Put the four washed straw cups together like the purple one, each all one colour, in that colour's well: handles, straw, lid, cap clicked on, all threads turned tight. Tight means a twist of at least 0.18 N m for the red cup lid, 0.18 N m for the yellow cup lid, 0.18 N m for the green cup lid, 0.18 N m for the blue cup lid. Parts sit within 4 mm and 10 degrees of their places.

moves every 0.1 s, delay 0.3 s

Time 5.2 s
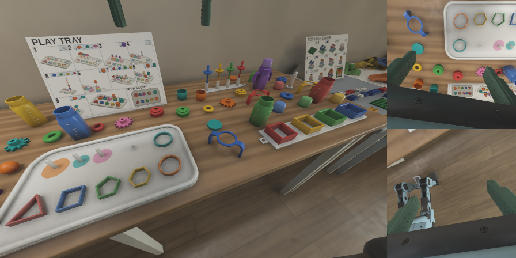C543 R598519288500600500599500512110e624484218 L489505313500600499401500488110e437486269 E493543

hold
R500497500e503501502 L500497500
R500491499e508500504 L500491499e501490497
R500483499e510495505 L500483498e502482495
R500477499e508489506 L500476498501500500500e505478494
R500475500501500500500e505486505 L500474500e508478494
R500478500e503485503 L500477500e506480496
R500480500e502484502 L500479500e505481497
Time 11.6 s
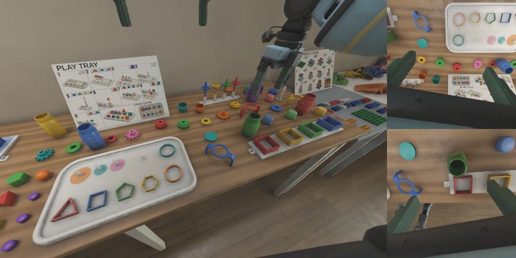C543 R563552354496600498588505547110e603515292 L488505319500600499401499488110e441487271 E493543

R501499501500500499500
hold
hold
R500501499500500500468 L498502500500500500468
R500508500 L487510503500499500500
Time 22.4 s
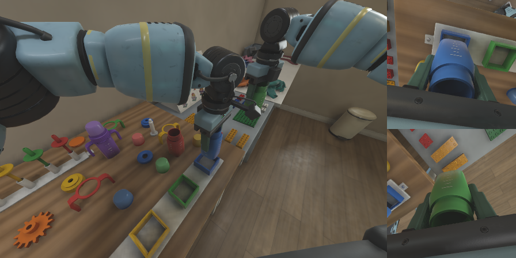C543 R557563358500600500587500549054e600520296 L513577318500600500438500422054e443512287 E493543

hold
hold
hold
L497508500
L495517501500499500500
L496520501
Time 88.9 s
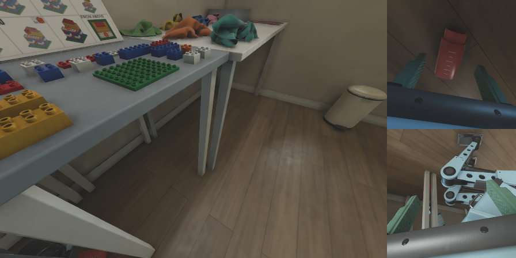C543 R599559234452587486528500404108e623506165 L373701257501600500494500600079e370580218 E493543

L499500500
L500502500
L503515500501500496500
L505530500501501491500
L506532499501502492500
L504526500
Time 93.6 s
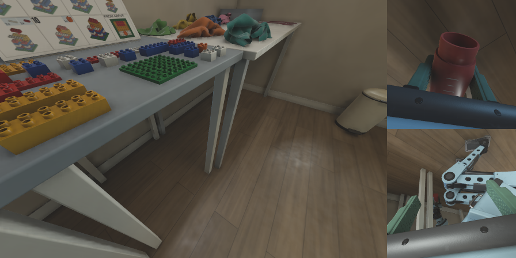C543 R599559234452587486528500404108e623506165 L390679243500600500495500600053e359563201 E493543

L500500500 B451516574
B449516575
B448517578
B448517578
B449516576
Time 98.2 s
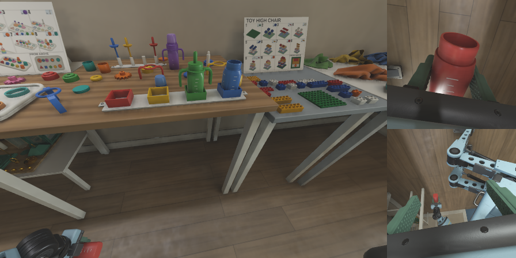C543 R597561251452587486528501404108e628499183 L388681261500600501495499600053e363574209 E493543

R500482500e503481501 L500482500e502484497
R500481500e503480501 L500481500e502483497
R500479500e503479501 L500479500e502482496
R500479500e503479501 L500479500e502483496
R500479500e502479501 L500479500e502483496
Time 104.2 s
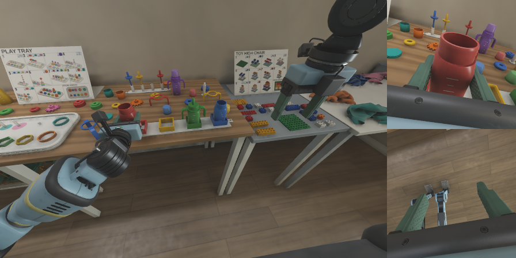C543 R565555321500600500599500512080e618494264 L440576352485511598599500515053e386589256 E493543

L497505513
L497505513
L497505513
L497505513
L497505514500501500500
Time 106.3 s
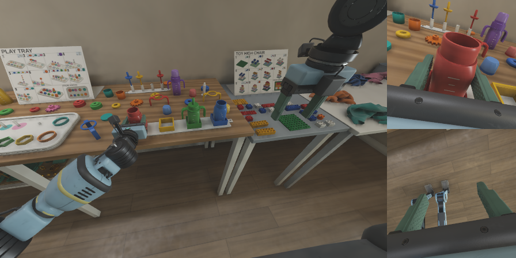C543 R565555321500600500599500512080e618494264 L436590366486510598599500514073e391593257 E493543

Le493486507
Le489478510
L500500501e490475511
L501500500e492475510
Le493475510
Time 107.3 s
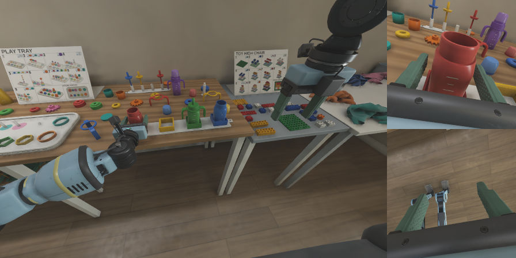C543 R565555321500600500599500512080e618494264 L436590366486510598599500515074e384574265 E493543

Le501475510
Le502474510
Le503474510
Le505475510
L501499496e504477507
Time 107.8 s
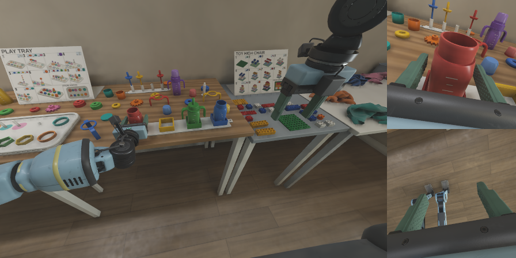C543 R565555321500600500599500512080e618494264 L436590367486510598599500515074e384560271 E493543

L502497486e498487500
L504495475e492494494
L504493468e489496491
L504489466499499500500e491495492
L501486468497496499500
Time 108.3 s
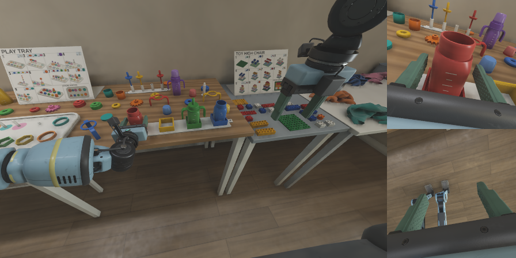C543 R565555321500600500599500512080e618494264 L437589361486511598599500515074e384551272 E493543

L496482469494491498500
L491477465489483497500
L484473460486476495500e507477507
L476471459484471493500e507474507
L469472463483469491500e505478503
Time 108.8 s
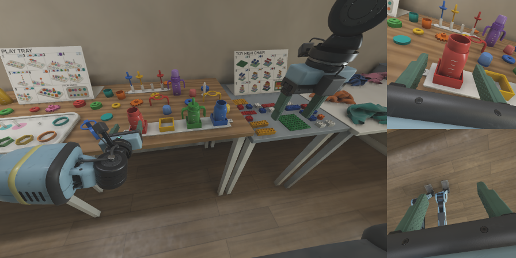C543 R565555321500600500599500512080e618494264 L436580342472521594596499529074e381547269 E493543

L466477471484470489500e502466498
Re500500501 L466479477487471488500e500452491
L463480478488469486500e497455485
L458481478488465482500e492464479
L453483479490461478500e489469474
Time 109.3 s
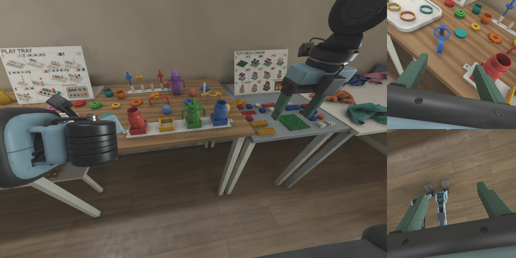C543 R565555321500600500599500512080e618494264 L420567324436551558567500574074e382528269 E493543

R499500500 L453486482493460476500e487474471
L453489485496461476500e484490473
L453492488500462476500e481505476
L453497491503463477500e480513477
L452500495506464478500e482513478
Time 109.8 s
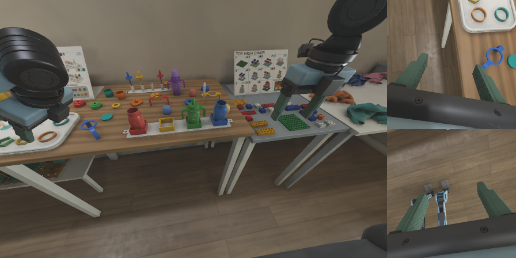C543 R565555321500600500599500512080e618494264 L395558314444583501501499600074e375514255 E493543

L451503498508466481500
L451503501510468484500
L453506502511473487500
L454507503510477490500
L461506503508482493500
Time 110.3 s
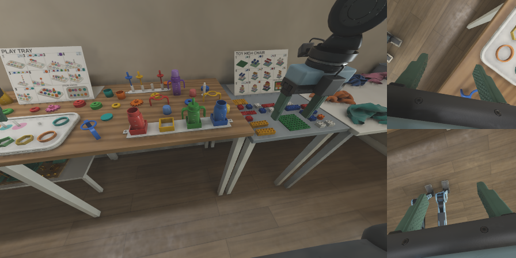C543 R565555321500600500599500512080e618494264 L368558312486598488438501578074e366521244 E493543

L470505503506488496500
L482502502504493499500
L492501501
hold
hold
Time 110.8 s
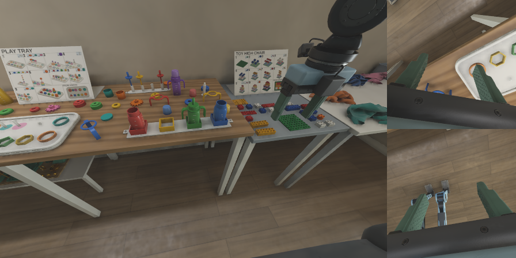C543 R565555321500600500599500512080e618494264 L350561313500600500417500556074e363526240 E493543

hold
hold
L501500500
hold
hold
hold
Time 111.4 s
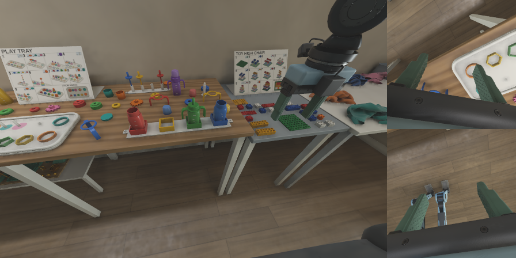C543 R565555321500600500599500512080e618494264 L349561313500600500417500556074e363526240 E493543

hold
R501500500
R503499500501500500500
R505498500501500501500
R507498500501500501500e505500493
R509497500502501501500e505499491
R510496499502501502500e507500489 Le501496500
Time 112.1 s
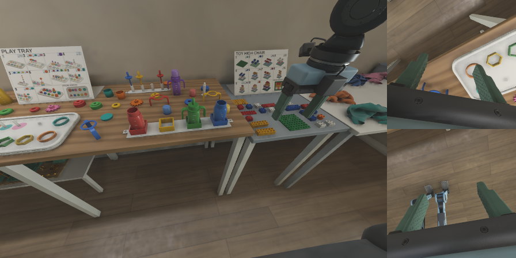C543 R566554321499600501599501512080e619494263 L349561313500600500417500556074e363526240 E493543

R512496499502500502500e509501488
R514496499503500502500e510502487 L501499501
R515496499503500503500e511503485
R516496499503500503500e511504483
R516496498504499503500e512505482
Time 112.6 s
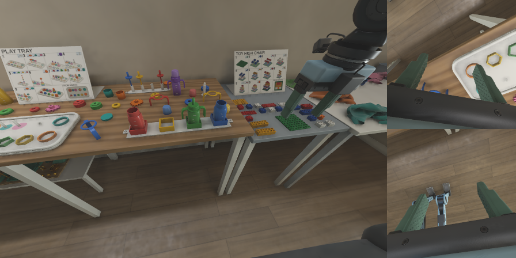C543 R572552321496600505599503511080e623495257 L349561313500600500417500556074e363525240 E493543

R516497497504499504500e513507481
R516498497504499505500e514509481
R516499496505498505500e514511481
R516499496505498505500e514512480
R514501496505497506500e514514482
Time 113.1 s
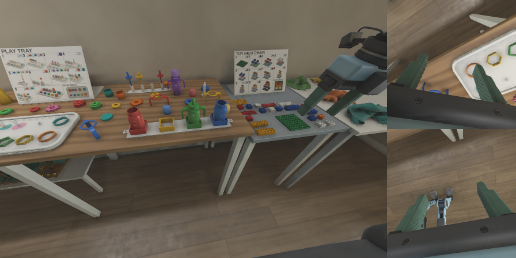C543 R581550320488599512599510513080e630498248 L349561313500600500417500556074e363525240 E493543

R511502496505496506500e514517483
R509503497506496507500e513519484
R507504497506495507500e513521485
R504504497506494507500e512522487
R500505498506493508500e511524490
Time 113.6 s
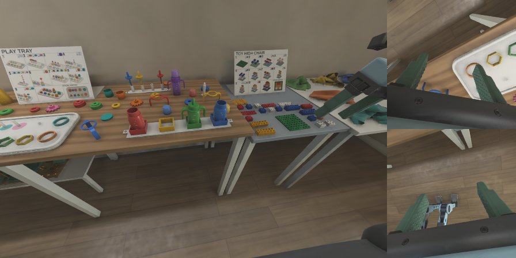C543 R588551318476594522596520520080e638507237 L349561313500600500417500556074e363525240 E493543

R496506499506493508500e511527493
R493506499507492508500e509527496
R489507500506492509500e508529500
R485506500504492509500e507532505
R481506500503492509500e505531509
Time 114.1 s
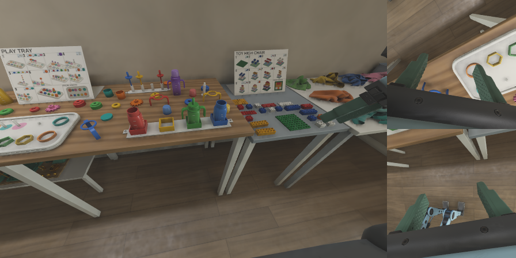C543 R588553316459586529588531535080e644521232 L349561313500600500417500556074e363525240 E493543

R476505499501492509500e503531514
R472504499500492509500e501531520
R469503498498492508500e497531525
R466501497496491507500e494527530 Le501499500
R463499496495491506500e491521533
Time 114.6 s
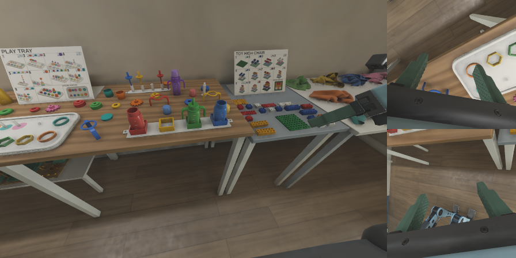C543 R577556316440576525575543549080e646538239 L349561313500600500417500556074e363525240 E493543

R457496494495489505500e488518538
R458495492496488502500e484512540
R460494491496488500500e484507537
R461493489497488498500e480502539
R463493487498488496500e479497537
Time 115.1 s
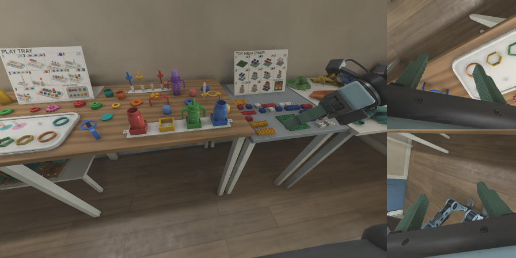C543 R557556313430571507561554558080e641549257 L349561313500600500417500556074e363524240 E493543

R465493486499489494500e477490535
R467493485499489493500e476486533
R470494484500489491500e476482530
R474495485501491490500e475480527
R476495485502492489500e475478524
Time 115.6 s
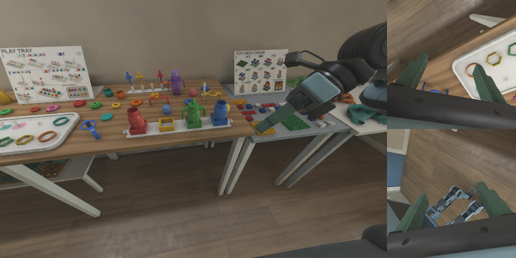C543 R537552306437577489551552568080e629546278 L349561313500600500417500556074e363524240 E493543

R479496485503492489500e474476521
R482497486504493488500e476473517
R485499487504494488500e476473513
R488499489504495488500e477475511
R490498490504496488500e479474508
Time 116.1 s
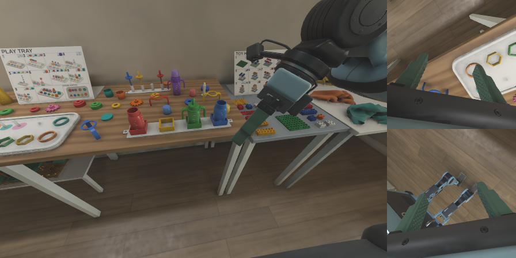C543 R524551298457589483549538578080e615534290 L349561313500600500417500556074e363525240 E493543

R492498491505497489500e479473505 L500498500
R494500492505498489500e482476503
R495500493505498490500e482478502
R496499494505499491500e482480501
R497500496505499491500e485482500
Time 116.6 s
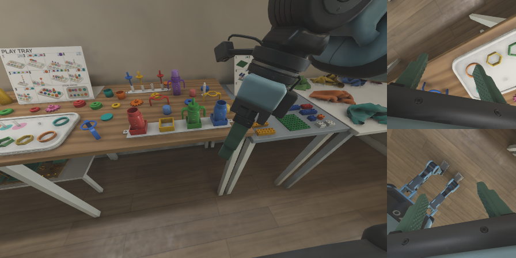C543 R519549293479597489550521584080e603519294 L349561313500600500417500556074e363524240 E493543

R498500497504499492500e488484499
R499499497504500494500
R500499498503500495500e491488498
R500500499503500496500
R499500499502500497500
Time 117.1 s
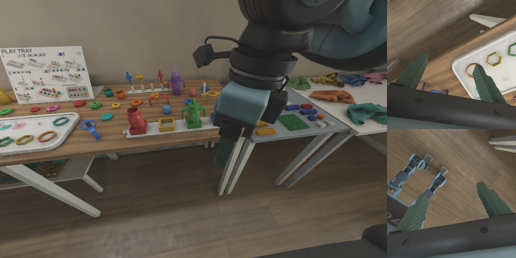C543 R517549290495600497551505586080e595509294 L349561313500600500417500556074e363524239 E493543

R500500499501500498500
hold
hold
R500503500500500500503 L499501500500500500504
R500515500 L494504501
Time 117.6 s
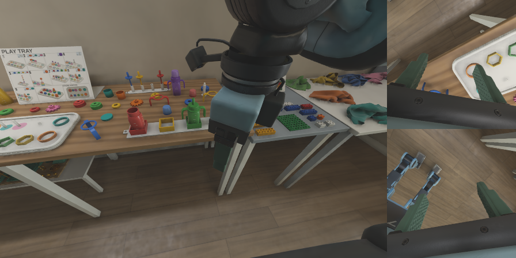C543 R517549290500600500551500586080e592507294 L349561313500600500417500556074e363525240 E493543

R500529501e502510504 L488508501
R500543501e502517507 L482512502
R500552501500499500500e501523510 L478514502
R500556500e500527511 L478515503
R501555500e499528510 L480517503
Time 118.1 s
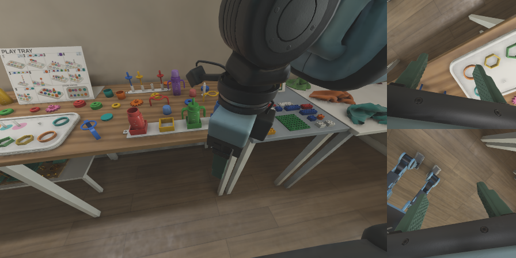C543 R517561290500600500551500586083e593511296 L344564313500600500417500556074e364526241 E493543

R501543500e499521507 L486515502
R500527500 L492511500
R500513500 L497505500
R500504500 L499502500500500499500
L500500500
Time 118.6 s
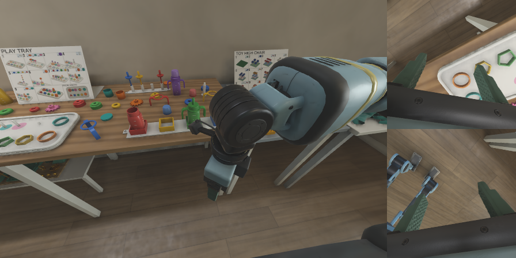C543 R517586290500600500550500586083e592523300 L336572314500600500417500556078e364528243 E493543

hold
hold
B501501500
B502503499
B503506498
B504508498
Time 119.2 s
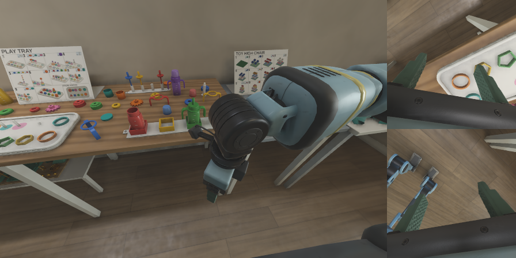C543 R517587290500600500550500586083e592524301 L335572314501600500417501556078e364528244 E493543

B505510498
B506512498
B508515497
B509517496
B509519496
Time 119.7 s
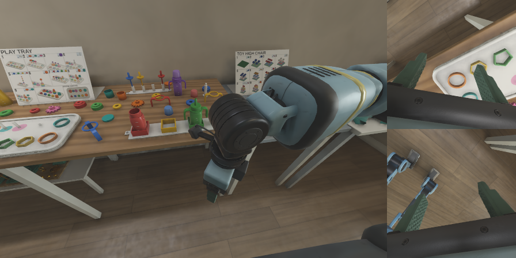C543 R517587290500600500550500586083e592524301 L335572314501600500417500556078e364528244 E493543

B510521496
B512523495
B513525494
B513526494
B514528494
